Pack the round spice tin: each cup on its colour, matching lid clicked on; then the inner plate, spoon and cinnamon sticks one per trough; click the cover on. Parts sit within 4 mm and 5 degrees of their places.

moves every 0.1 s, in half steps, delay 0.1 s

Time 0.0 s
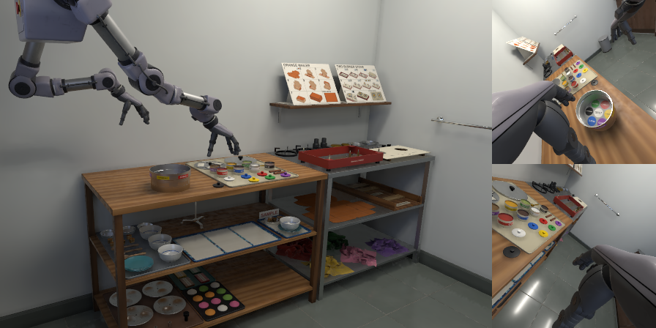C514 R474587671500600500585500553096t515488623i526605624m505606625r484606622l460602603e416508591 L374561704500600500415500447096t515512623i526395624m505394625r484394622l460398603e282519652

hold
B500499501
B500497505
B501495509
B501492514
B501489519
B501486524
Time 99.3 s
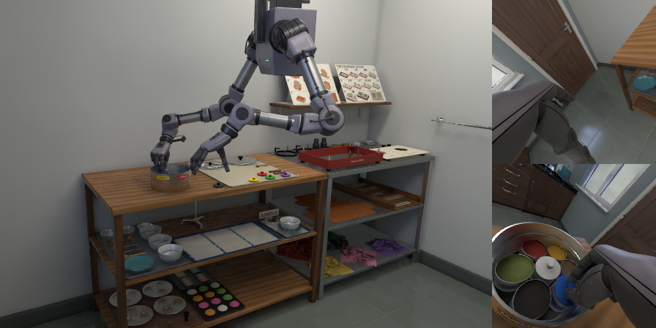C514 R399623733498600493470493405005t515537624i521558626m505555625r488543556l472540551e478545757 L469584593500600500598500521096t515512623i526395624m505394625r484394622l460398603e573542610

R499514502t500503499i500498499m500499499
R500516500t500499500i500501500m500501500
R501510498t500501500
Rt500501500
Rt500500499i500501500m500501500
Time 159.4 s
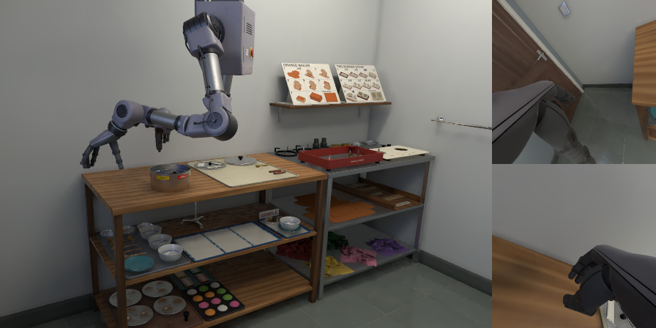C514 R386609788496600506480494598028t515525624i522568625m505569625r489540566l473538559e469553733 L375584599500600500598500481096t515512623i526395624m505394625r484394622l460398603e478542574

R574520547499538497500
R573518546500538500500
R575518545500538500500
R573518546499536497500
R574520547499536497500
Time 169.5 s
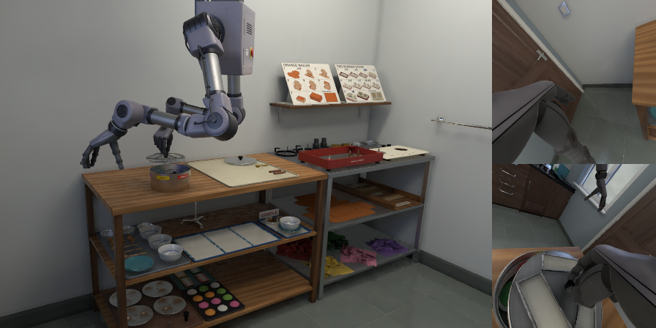C514 R403602729498600496469496405000t515538624i522563626m505542621r488543556l472540551e485554731 L375584599500600500598500481096t515512623i526395624m505394625r484394622l460398603e478542574

R493514484501476498500
R494510487500482500500
R497504494
hold
hold
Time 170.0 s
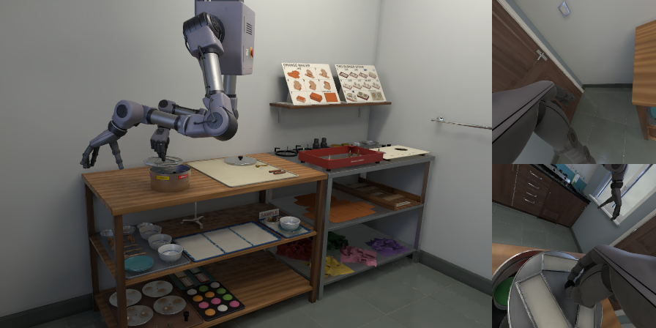C514 R402605724499600496486496401000t515538624i522563626m505542621r488543556l472540551e478554726 L375584599500600500598500481096t515512623i526395624m505394625r484394622l460398603e478542574

R531508495497508505500
R557518489496514511500
R551528492496510511500t506528488i498472488
R517532498498504508500
R501530503
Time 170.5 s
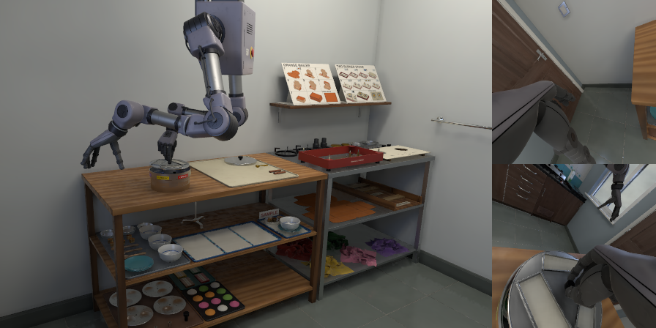C514 R410609723493600494480493402000t515537624i522562626m505542620r488543556l472540551e490554726 L376585599500600500598500481096t515512623i526395624m505394625r484394622l460398603e478542574

R508524502
R506520501501500498500
R500520500500500496500
R497520498502500492500
R497520498504500489500
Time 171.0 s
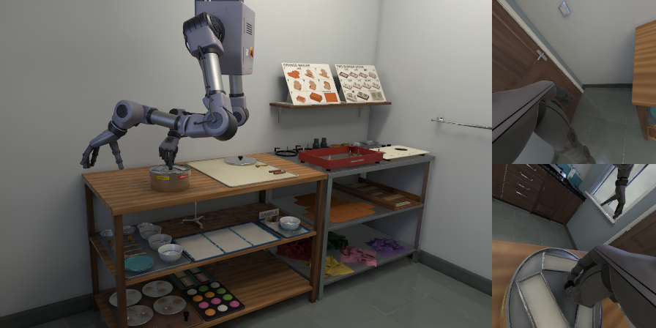C514 R410616723493600494479493402000t515537624i522562626m505541620r488543556l472540551e490554727 L375584599500600500598500481096t515512623i526395624m505394625r484394622l460398603e478542574

R495518497503500490500
R497516498502500492500
R498510499
R500502500501500498500
hold
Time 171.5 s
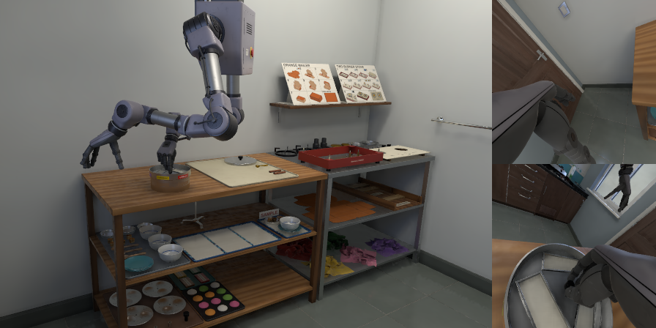C514 R409620723500600497479497402000t516537624i522562626m505541620r488543556l472540551e485554724 L375584599500600500598500481096t515512623i526395624m505394625r484394622l460398603e478542574

hold
R500502500t504522491i498479491m500496497
Rt501508498i499493498m500499499
Rt500499500i500501500m500501500
hold
Rt500499500m500501500
Rt500499500i500500499m500502500
Rt500497500i500502500m500504501
Rt499494500i501506500m500514503r500499503l500499502
Rt499492499i501508499m500523504r500497506l500498505
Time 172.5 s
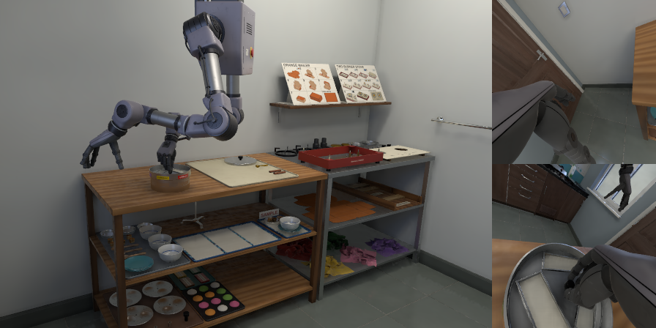C514 R409621723501600497479497402005t516534625i522565626m505542619r488543556l472540551e484554724 L375584599500600500598500481096t515512623i526395624m505394625r484394622l460398603e478542574

Rt500495500i500504500m500525505r500497507l501498506
Rt500498500i500500499m500523503r500499506l500499505
R500500500i500497500m500506502r500500504l500500503
R500496500i500497500m500497501l500500502
R500480500i500497500
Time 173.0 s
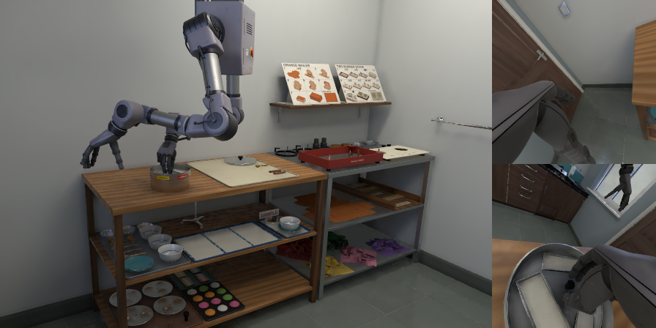C514 R410621723501600497479497402030t515527625i523570625m505573625r489540564l473538558e484554724 L375584599500600500598500481096t515512623i526395624m505394625r484394622l460398603e478542574

R500460500r500500501
R502438501
R502428501m500499500
R500436500
R498452499
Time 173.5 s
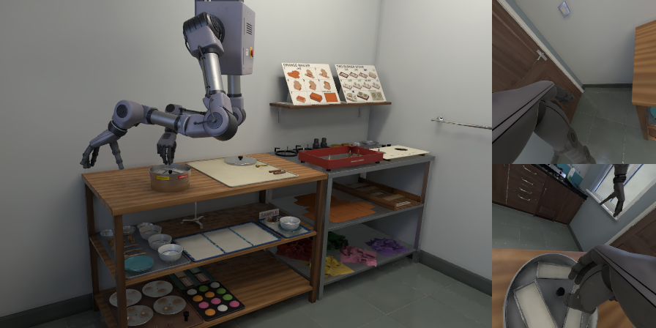C514 R410608723500600497479497402025t515527625i522567625m505567625r489540566l473538559e487554724 L375584599500600500598500481096t515512623i526395624m505394625r484394622l460398603e478542574

R500472500
hold
hold
hold
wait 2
R498500499
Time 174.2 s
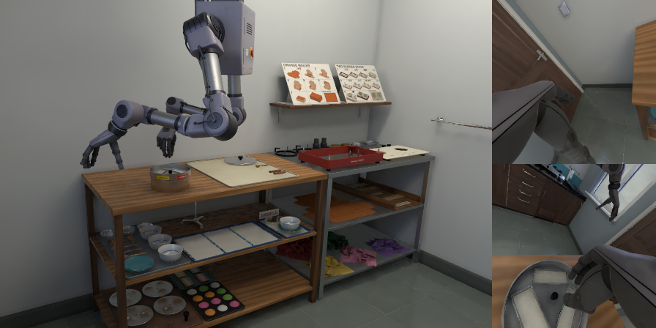C514 R410602723501600497479497402025t515527625i522567625m505566625r489540566l473538559e487554725 L375584599500600500598500481096t515512623i526395624m505394625r484394622l460398603e478542574

hold
hold
hold
B497500496
B489497485
B478494469
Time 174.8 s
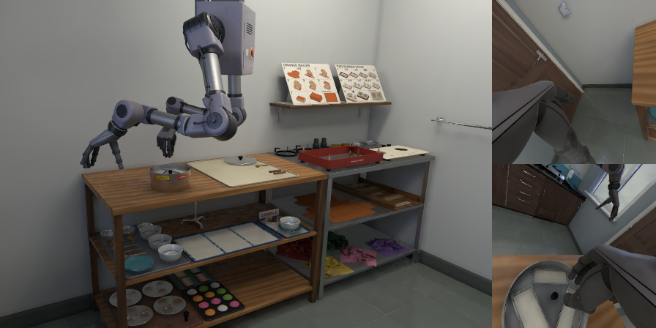C514 R410601723500600497478497403025t515527625i522567625m505566625r489540566l473538559e487554724 L375584600500600500598500480096t515512623i526395624m505394625r484394622l460398603e478542574

B467492453
B459490441
B454489434
B453489433
B453490433
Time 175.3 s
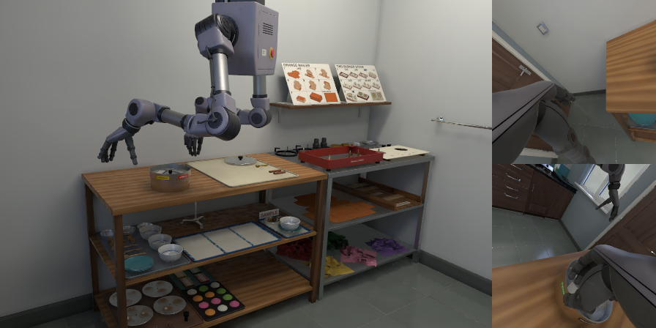C514 R444602736500600497459497409025t515527625i522567625m505566625r489540566l473538559e516554722 L385584622500600500592500461096t515512623i526395624m505394625r484394622l460398603e480542576

B458490439
B464491449
B475494464
B485497479
hold
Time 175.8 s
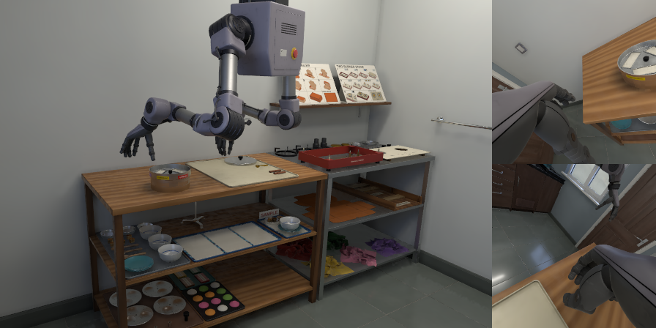C514 R478602741499600497442497418025t515527625i522567625m505566625r489540566l473538559e548554713 L398585640500600500583500444096t515512623i526395624m505394625r484394622l460398603e482542577

hold
hold
hold
hold
hold
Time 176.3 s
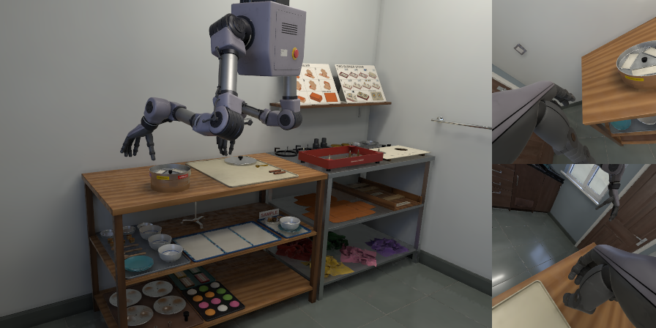C514 R478602741499600497442497419025t515527625i522567625m505566625r489540566l473538559e550554712 L398584640500600500583500444096t515512623i526395624m505394625r484394622l460398603e482542577

R508504518500508500500t500499500i500501500m500502500
R519510539500516500500t500495500i500505500m500505500
R531516559500524500500t500493500i501506500m500507500
R537520569500530500500
R541522578502534501500
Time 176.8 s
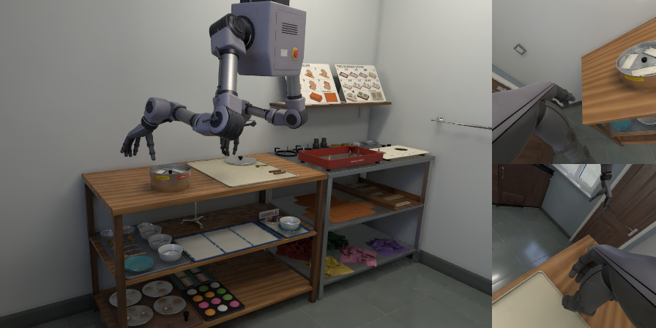C514 R483604750499600497431497427035t515522625i523572625m505572625r489540566l473538559e558553720 L398584640500600500583500444096t515512623i526395624m505394625r484394622l460398603e482542577

R540522580502536501500
R540522580500536500500
R541524581499536502500
R543524582502536501500
R541522581502534501500
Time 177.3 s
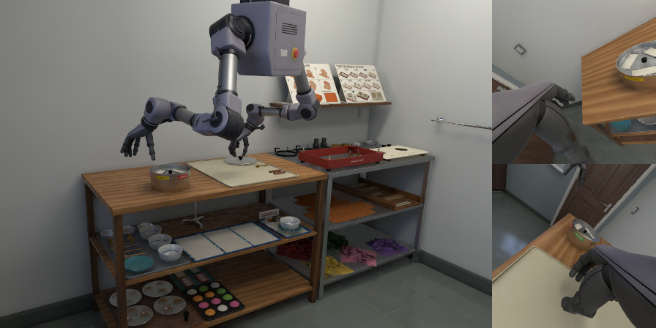C514 R494610773498600497411497454038t515520625i523573625m505574625r489540566l473538559e575544738 L398584640500600500583500444096t515512623i526395624m505394625r484394622l460398603e482542577

R540522580502534501500
R540522580502536501500
R541524578502536501500
R541524581502536501500
R540522583503534499500
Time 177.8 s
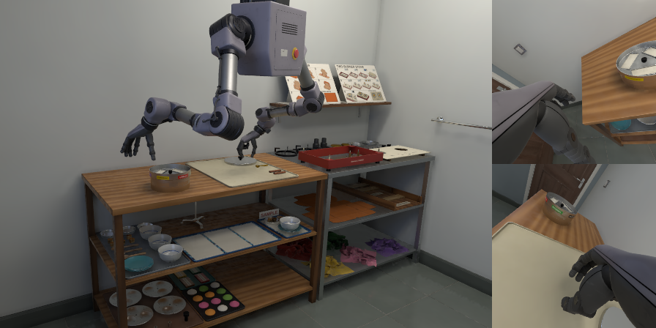C514 R505617794497600499401497486038t515520625i523573625m505574625r489540566l473538559e582536749 L398584640500600500583500444096t515512623i526395624m505394625r484394622l460398603e482542577

R540522583501534498500
R541524581500536500500
R539524577502536501500
R536532571503534499500
R530538561501530498500
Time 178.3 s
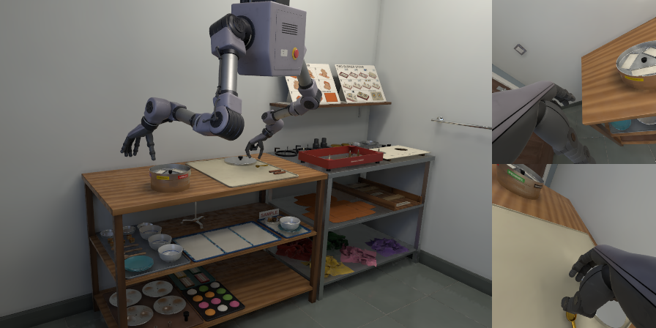C514 R515623817497600500402497519038t515520625i523573625m505574625r489540566l473538559e580534756 L398584640500600500583500444096t515512623i526395624m505394625r484394622l460398603e482542577

R521540544501524498500
R514536529501518498500
R506524513
hold
hold
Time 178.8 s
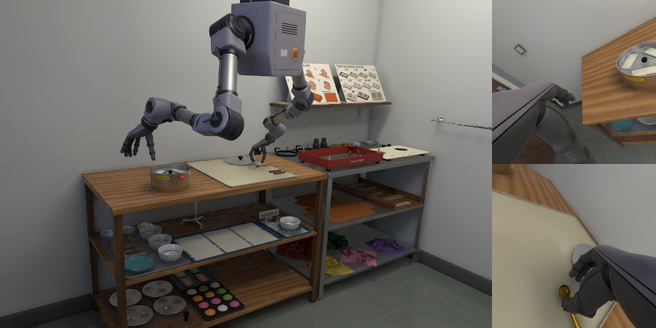C514 R520631826498600500406498535038t515520625i523573625m505574625r489540566l473538559e571536759 L398584640500600500583500444096t515512623i526395624m505394625r484394622l460398603e483542577

hold
hold
hold
R500516500
R499528497t500503500i500499500m500498500
R497528498t500506500i500496500m500495500
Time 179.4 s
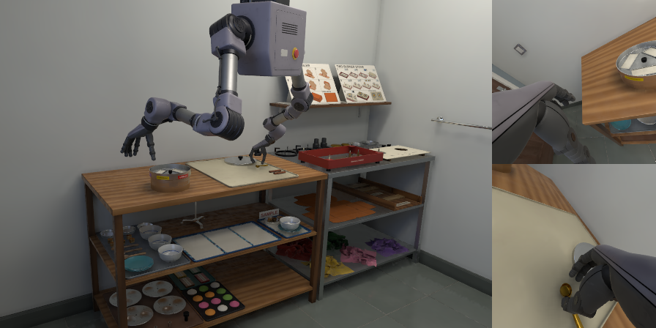C514 R520634825498600501406498535038t515520625i523573625m505574625r489540566l473538559e570537759 L398584640500600500583500444096t515512623i526395624m505394625r484394622l460398603e482542577

R500522500502500501500t500505500m500495500
R502512501t500501500i500500501m500499500
Rt500506499i500498500m500498499r500500499l500500499
Rt500501500i500499500m500499500r500499500l500500501
Rt500502500i500497500m500498500l500500501
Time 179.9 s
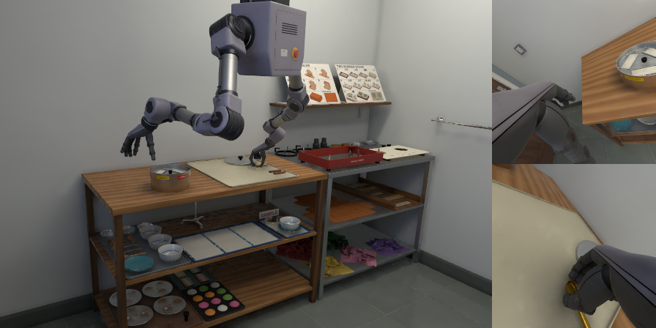C514 R520637825497600501406497535027t515527624i522570626m505569625r489540566l473538559e565538760 L398584640500600500583500444096t515512623i526395624m505394625r484394622l460398603e482542577

Rt500505499i500496499m500496499r500500498l500500499
Rt500502500i500497500m500498500r500501500l500500499
Ri500495500r500500501
Rt500498500m500501500l500500501
Rt500501500i500499500m500499500
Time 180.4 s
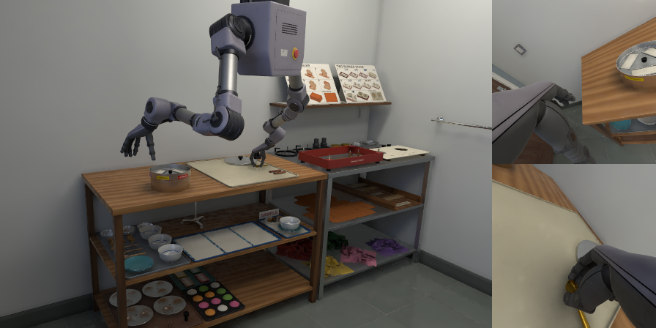C514 R520637825497600501406497535023t515528624i522565626m505566625r489540566l473538559e565538760 L398584640500600500583500444096t515512623i526395624m505394625r484394622l460398603e482542577

Rt501507498i500499499m500497499r500500499l500500499
Rt501509498r500500497l500500497
Rt500506498
Rt500505499i500497499m500497499r500500497l500500498
Rr500500497l500500498
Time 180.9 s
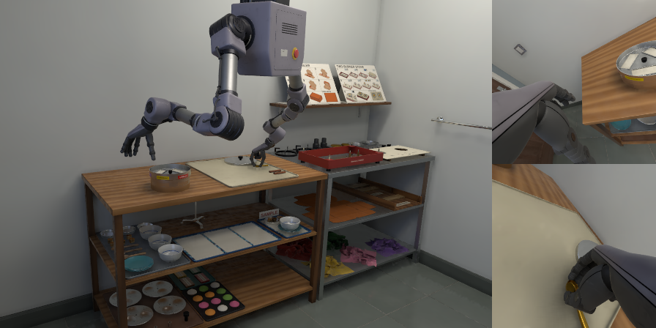C514 R520637825497600501406497535021t515530624i522566625m505566625r489540563l473538557e565538760 L398584640500600500583500444096t515512623i526395624m505394625r484394622l460398603e482542577

Rr500500497l500500498
Rr500500497l500500498
R500498500
R500482500
R502460501r500501499l500501499
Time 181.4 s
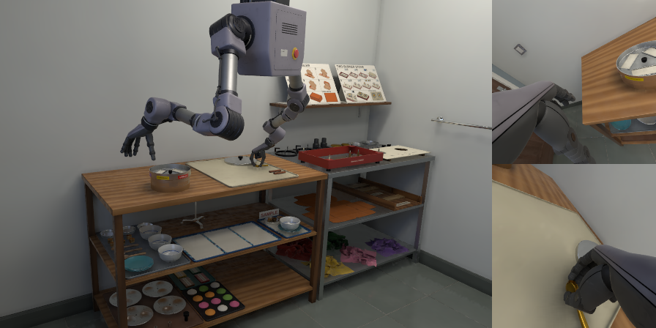C514 R520637825497600501406497535021t515530624i522565625m505566625r489540559l473538554e565538760 L398584640500600500583500444096t515512623i526395624m505394625r484394622l460398603e482542577

R502438501
R499422502
R499412502t500506499r500501499l500501499
R500410500t501507499m500496499
R501414498t501508498i500496499r500501498l500501499
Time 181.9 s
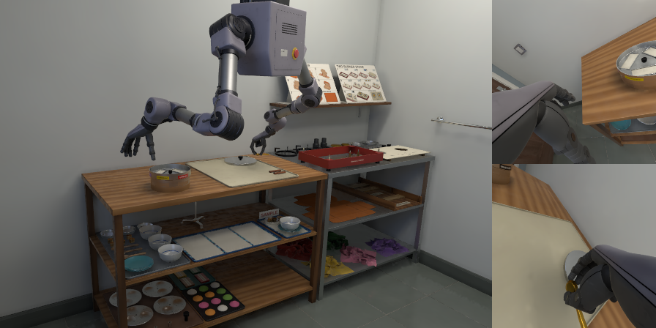C514 R520617826498600502406497535021t515530624i522565625m505566625r488541558l472539553e581531759 L398584640500600500583500444096t515512623i526395624m505394625r484394622l460398603e482542577

R498422499l500501499
R498438499t500509497m500495498r500501499
R498456499t500509498i500495499l500500499
R500476500
Rt500505499i500497500m500496499
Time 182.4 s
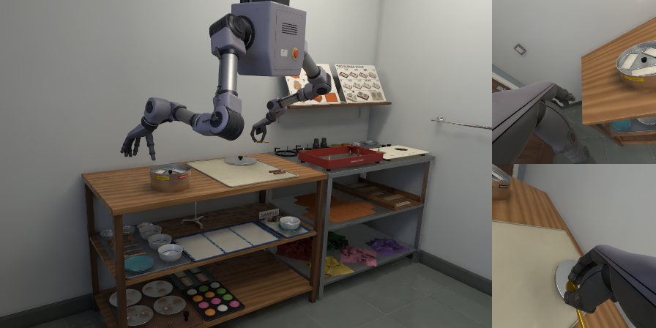C514 R520600825498600502406497535020t515530624i522565625m505566625r488543556l472540551e594516765 L398584640500600500583500444096t515512623i526395624m505394625r484394622l460398603e482542577

Rt501506499
R500500500r500500501l500500501
B501501501
B502505505
B503513514
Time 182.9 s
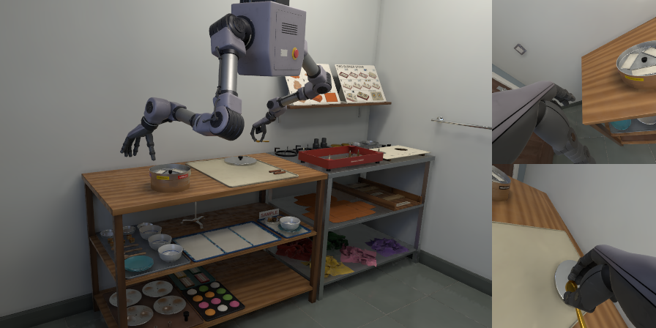C514 R519600825497600501406497535021t515530624i522565625m505565625r488543557l472540552e594515766 L398585640500600500583500444096t515512623i526395624m505394625r484394622l460398603e482542577

B505524524
B508534534
B509543542
B510550550
B511557557
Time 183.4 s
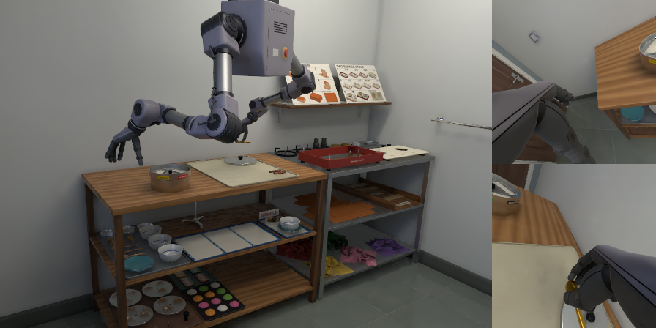C514 R488600812497600501403497523021t515530624i522565625m505565625r488543557l472540552e573515763 L389585614500600500589500454096t515512623i526395624m505394625r484394622l460398603e481542564

B512560561
B513565565
B513567567
B513567567
B512565566
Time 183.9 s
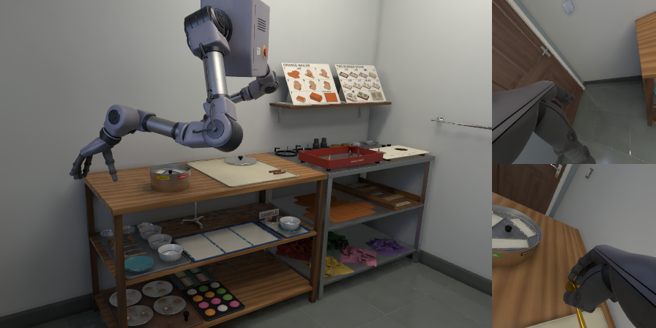C514 R429600774497600500400497500021t515530624i522565625m505565625r488543557l472540552e525515747 L381584558500600500597500477096t515512623i526395624m505394625r484394622l460398603e482542532

B512563564
B511559559
B511553553
B510546547
B508537538
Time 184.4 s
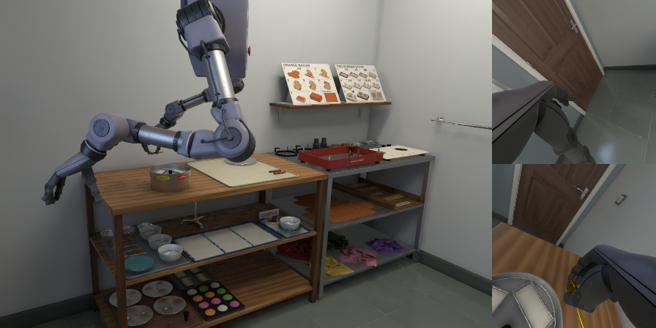C514 R385600726497600500403497477021t515530624i522565625m505565625r488543557l472540552e483515720 L386584505500600500600500499096t515512623i526395624m505394625r484394622l460398603e491542501

B506530530
B505520520
B503510510
hold
hold
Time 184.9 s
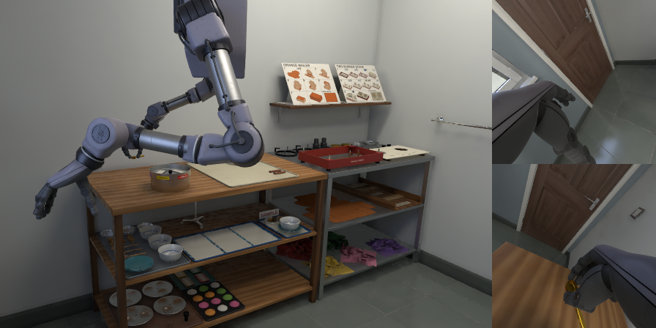C514 R371600707497600500405497469021t515530624i522565625m505565625r488543557l472540552e467515706 L391584486500600500600500507096t515512623i526395624m505394625r484394622l460398603e497542489

hold
hold
Rt499507498m500497499
hold
hold
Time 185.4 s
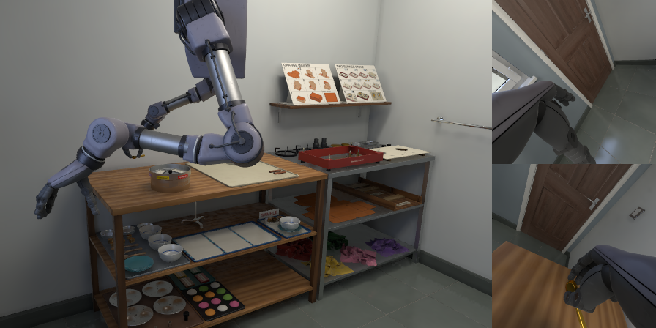C514 R372600707497600499405497469021t515530624i522565625m505566625r488543557l472540552e467515706 L391584487500600500600500507096t515512623i526395624m505394625r484394622l460398603e496542489

R503500502500510500500
R506502506500518500500
R508502507500522500500
R508502507500522500500
R508502507500522500500t502506498
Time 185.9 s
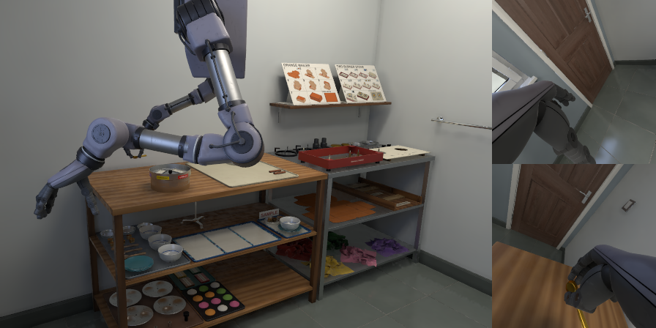C514 R373600708497600500402497482021t514530624i522565625m505566625r488543557l472540552e469515706 L391584487500600500600500507096t515512623i526395624m505394625r484394622l460398603e496542489

R508502507500524500500
R508502507500524500500
R508504507500524500500
R508502509502526501500
R509502508502526501500
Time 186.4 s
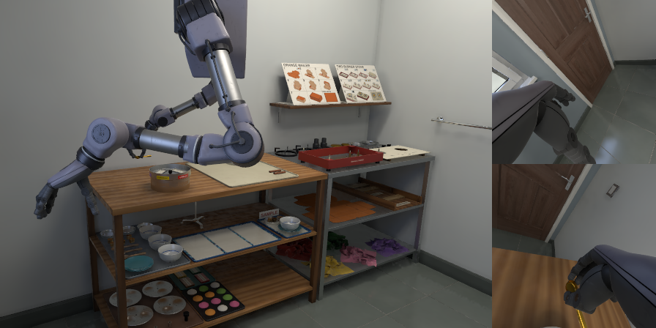C514 R375601710497600500400497505021t515530624i522565626m505566625r488543557l472540552e474518703 L391584487500600500600500507096t515512623i526395624m505394625r484394622l460398603e496542489

R509502508500528500500
R510504510500530500500
R510504510500532500500
R510502510500534500500
R510502510500536500500
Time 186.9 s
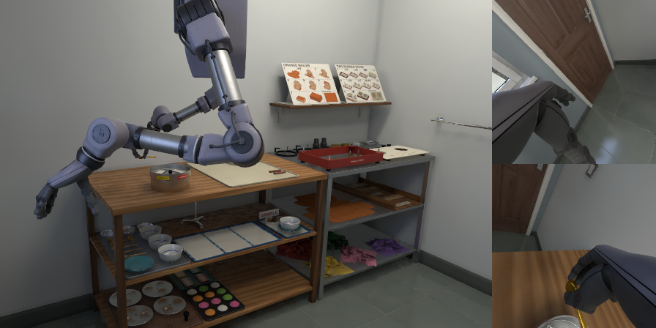C514 R378602713498600501405497532021t515530624i522565626m505566625r488543557l472540552e477521700 L391584487500600500600500507096t515512623i526395624m505394625r484394622l460398603e496542489

R512504511500536500500
R513504510500536500500
R514504512500538500500
R512502511500536500500
R512504511500536500500t499506499
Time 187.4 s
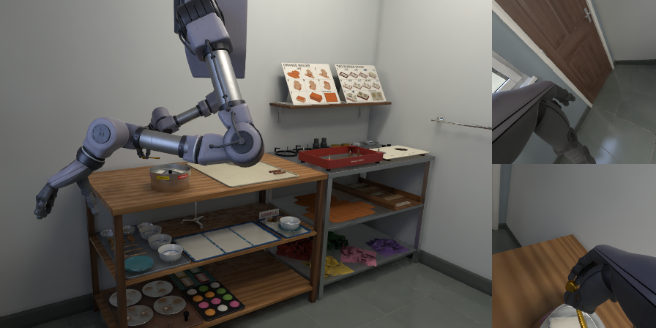C514 R382602716498600502422497563021t515530624i522565626m505566625r488543557l472540552e478525696 L391584487500600500600500507096t515512623i526395624m505394625r484394622l460398603e496542489

R512504511500538500500
R512504511500538500500
R514502512501538498500
R512502511501536498500
R512504511500536500500
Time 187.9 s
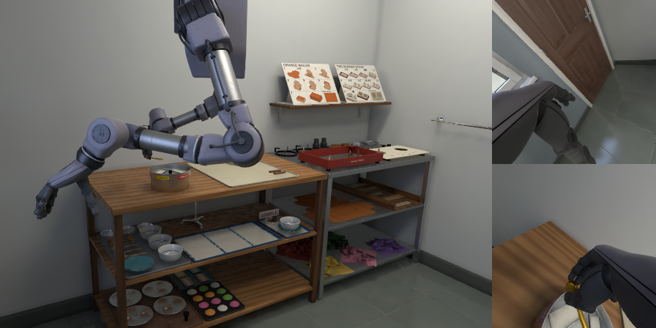C514 R385603720499600502449498586021t514530624i522565626m505566625r488543557l472540552e477530692 L391584487500600500600500507096t515512623i526395624m505394625r484394622l460398603e496542489

R512504511500538500500
R512504511501536498500
R512502511500536500500t502506499
R514502512500538500500
R514504512501538498500
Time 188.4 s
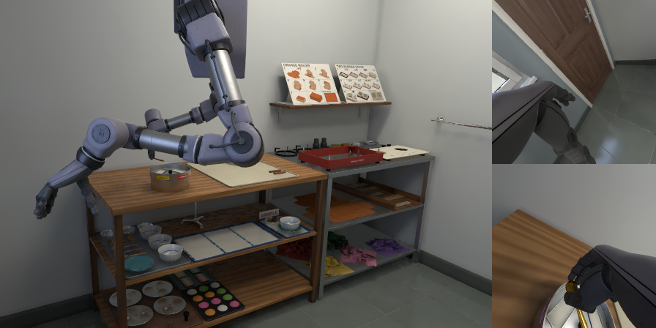C514 R388604723499600502482498598021t515530624i522565626m505566625r488543557l472540552e473534688 L391584487500600500600500507096t515512623i526395624m505394625r484394622l460398603e497542489

R510504510501536498500
R512504511500538500500
R512504511500538500500
R512504511500536500500
R510504510500536500500
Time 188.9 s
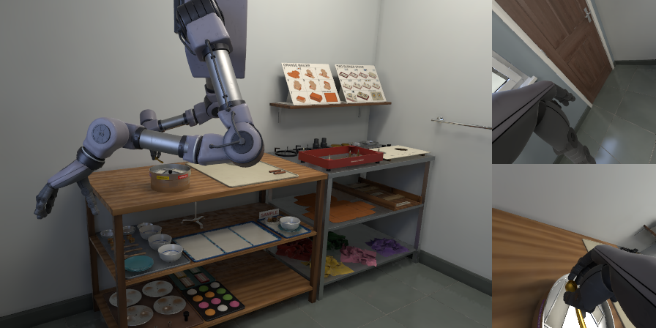C514 R392605726500600502517498598021t516530624i522565626m505566625r488543557l472540552e467537685 L391584487500600500600500507096t515512623i526395624m505394625r484394622l460398603e496542489

R511506513501536498500
R510508510501532498500
R509508508500532500500
R508506509500530500500
R507506508500528500500
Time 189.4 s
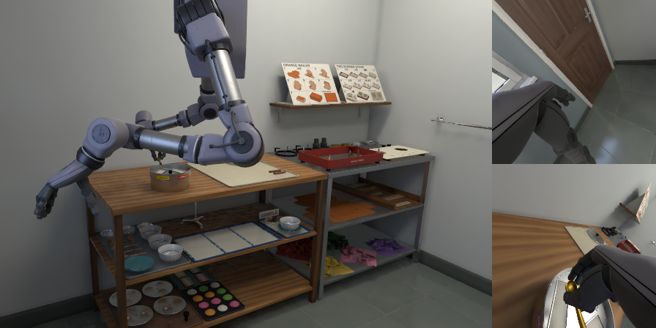C514 R395607729501600502548498588021t516530624i522565626m505566625r488543557l472540552e460539683 L391584487500600500600500507096t515512623i526395624m505394625r484394622l460398603e496542489

R508508507500528500500
R506510506500528500500
R506510506501524498500t499506498
R504508505500524500500
R505508503500524500500
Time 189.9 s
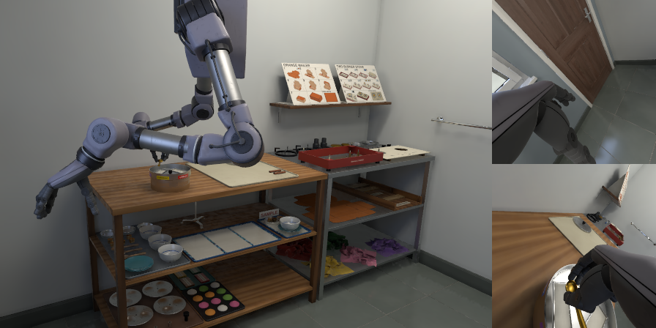C514 R396610730502600502568497573021t515530624i522565626m505566625r488543557l472540552e453539682 L391584487500600500600500507096t515512623i526395624m505394625r484394622l460398603e496542489

R504508505500522500500
R502508504498522499500
R504508505498522499500
R504508505500522500500
R504508505501520498500
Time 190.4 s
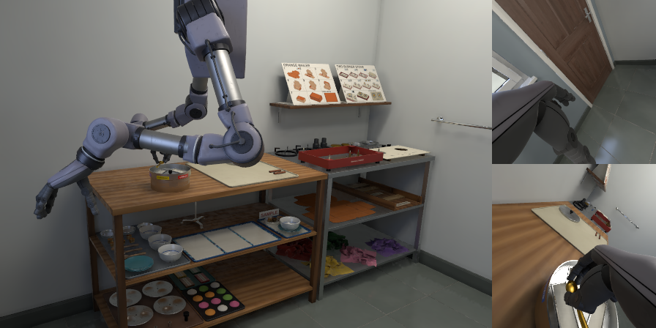C514 R398612732502600501582498557021t514530624i522565626m505566625r488543557l472540552e446539681 L391584487500600500600500507096t515512623i526395624m505394625r484394622l460398603e496542489

R503504502501512498500
hold
Rt502506499
hold
hold
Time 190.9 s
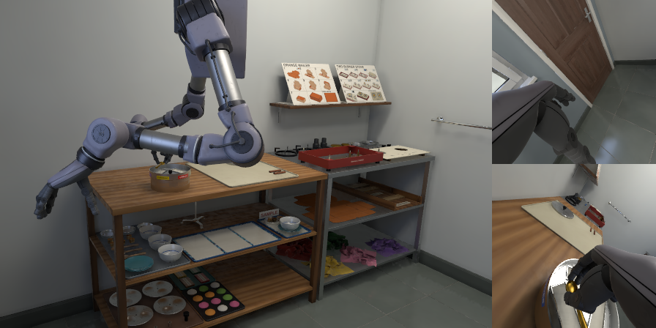C514 R398613732503600501586497551021t515529624i522565626m505566625r488543557l472540552e443539681 L391584487500600500600500507096t515512623i526395624m505394625r484394622l460398603e496542489

hold
R499500502
hold
R499500502
hold
hold
